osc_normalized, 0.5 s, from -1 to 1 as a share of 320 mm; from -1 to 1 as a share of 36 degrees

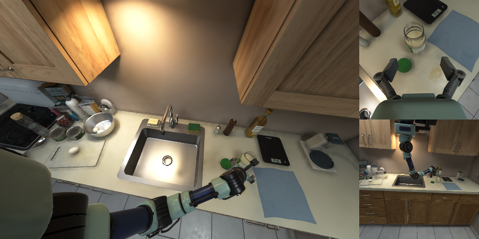R 495 317 156, 53 51 -67, 69 -72 0, 96. Base. Camera 188 74 825, -10 60 -79, 99 16 0

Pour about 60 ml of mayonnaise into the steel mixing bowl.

[0.041, 0.099, -0.045, 0.012, -0.007, 0.034, -1.00, 0.000, 0.000, 0.000]
